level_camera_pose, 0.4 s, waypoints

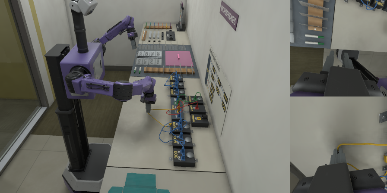R 21 916 1251, 0 100 0, 97 0 -26, 3. L -89 687 1811, 19 96 -23, -12 -21 -97, 28. Base. Camera 951, 0 54 84, 100 0 0
R505729563500600500597500474003 L478672703519596477488479403028 B500500500

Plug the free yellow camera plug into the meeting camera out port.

R507728580500600500597500475000
